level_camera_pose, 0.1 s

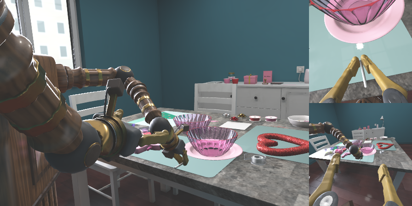R -39 130 498, 36 14 92, 85 36 -39, 100. L 91 374 875, 40 79 47, 76 0 -65, 5. Camera 1152, -1 16 99, 100 5 0
R490533374536514592585536461100 L523594469540579547576500435005

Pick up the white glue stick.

R490533375536514592585536461100 L523589468540579547576500435006
